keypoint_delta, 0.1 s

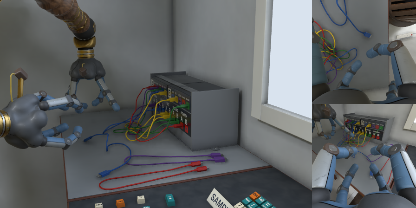R -232 229 825, 58 18 80, 50 69 -52, 55, tips 0 -37 179, 37 0 178, 0 37 179, -37 0 179. L -249 283 1168, 0 100 0, -65 0 -76, 24, tips 0 22 163, 145 0 159, 0 -22 163, -144 0 160. Base. Camera 1209, -1 23 97, 100 3 0

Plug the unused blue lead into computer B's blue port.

R500500500i500500500m499501500r500500500 L489491488505500491492500511t500500500i502500498m500500500r497500497 B500500500
